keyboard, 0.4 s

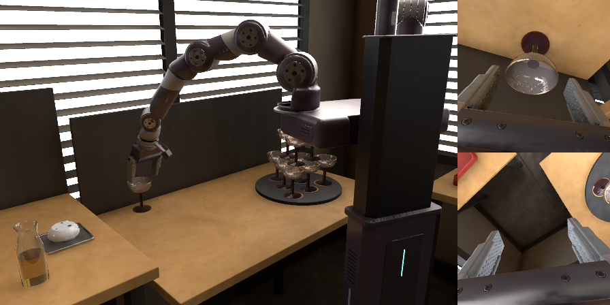R 661 219 1540, 1 100 0, -97 1 -25, 94. L -315 455 1294, -25 94 23, -67 0 -74, 94. Base. Camera 597, -1 28 96, 100 2 0

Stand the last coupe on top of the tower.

L> a16 f28 w14 q1
